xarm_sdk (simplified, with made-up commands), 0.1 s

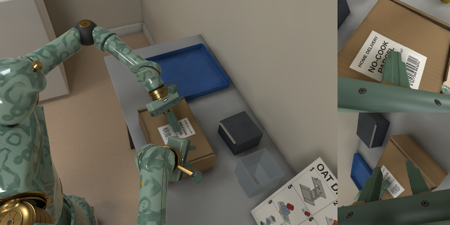R 570 -160 202, 59 32 -74, -46 -62 -64, 41. L 596 9 109, 21 -74 -64, -96 -27 -1, 0. Base. Camera 352 -578 1005, 21 58 -79, 94 -34 0
right.set_servo_cartesian([570.5, -159.6, 202.0, -139.3, -12.7, -47.3])
right.set_gripper_position(316)
left.set_servo_cartesian([596.4, 9.1, 109.0, -179.5, -50.0, -74.5])
left.set_gripper_position(0)
base.move(0.0, 0.0, 0.0)

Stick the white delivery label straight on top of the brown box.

right.set_servo_cartesian([570.9, -159.7, 201.7, -139.3, -12.7, -47.4])
left.set_servo_cartesian([572.3, 8.4, 105.5, -180.2, -49.7, -74.0])
